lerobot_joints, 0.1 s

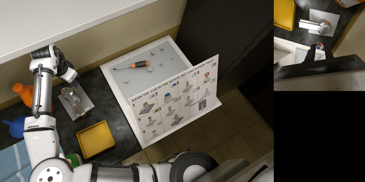R joints -67 105 89 87 -107 -92 -143, 757 203 199, 0 -3 -100, 85 53 -2, 28. Torso joints 683. Base. Camera 339 104 871, 34 -17 -92, -48 -88 -1
{"j1.pos": -66.6, "j2.pos": 105.5, "j3.pos": 88.8, "j4.pos": 86.8, "j5.pos": -107.0, "j6.pos": -91.7, "j7.pos": -142.7, "grip.pos": 26, "t1.pos": 682.5, "forward.pos": 0.0, "left.pos": 0.0, "turn_left.pos": 0.0}

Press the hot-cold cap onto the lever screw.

{"j1.pos": -67.7, "j2.pos": 105.4, "j3.pos": 90.5, "j4.pos": 82.5, "j5.pos": -106.4, "j6.pos": -91.3, "j7.pos": -145.4, "grip.pos": 0, "t1.pos": 680.9, "forward.pos": 0.0, "left.pos": 0.0, "turn_left.pos": 0.0}
